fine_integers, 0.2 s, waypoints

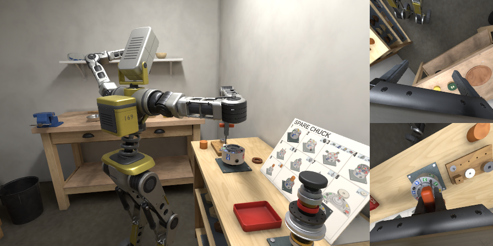R 313 -373 173, 1 -2 -100, 83 56 0, 15. L 332 315 410, 0 0 -100, 0 100 0, 110. Base. Camera -552 -799 509, 74 60 -28, 62 -78 -3
31338,-37306,17316,14706,27510,-229,1500,33158,31541,41030,21,-31413,5,11000,0,0,0

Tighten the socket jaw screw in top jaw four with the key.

31034,-37505,19805,9809,29501,-131,0,33127,31573,41039,21,-31416,9,11000,-7,5,3
